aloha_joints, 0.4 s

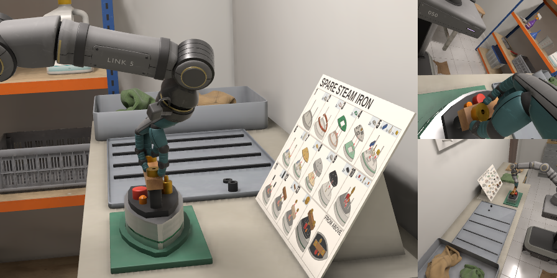R joints 32 57 37 54 -2 100 -127, 508 -55 149, 0 0 -100, -55 83 0, 19, tips 13 17 104, 13 61 105, 6 36 62. Torso joints 539. Base. Camera 453 -1154 467, 14 96 -24, 99 -15 -4
[0.561, 1.003, 0.649, 0.939, -0.032, 1.737, -2.212, 0.23, 0.013, 0.017, 0.104, 0.013, 0.061, 0.105, 0.006, 0.036, 0.062, 0.539, 0.000, 0.000, 0.000]

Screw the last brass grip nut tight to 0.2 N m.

[0.559, 1.004, 0.650, 0.935, -0.034, 1.739, -2.217, 0.17, 0.013, 0.021, 0.104, 0.013, 0.057, 0.105, 0.006, 0.036, 0.061, 0.539, 0.000, 0.000, 0.000]
